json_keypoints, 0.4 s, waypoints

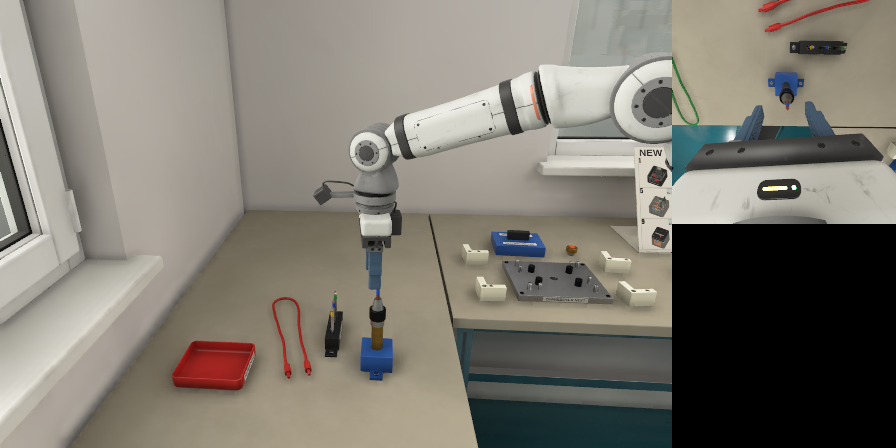R 707 9 199, 0 0 -100, 45 -89 0, 59. Camera 424 706 603, 42 -82 -38, -89 -45 -2
{"arm": {"points": [706.1, 9.0, 319.1, 688.7, 44.6, 199.0, 724.4, -26.4, 199.1]}}

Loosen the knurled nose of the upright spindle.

{"arm": {"points": [703.5, 5.5, 308.0, 688.0, 38.1, 188.0, 720.5, -26.6, 188.0]}}
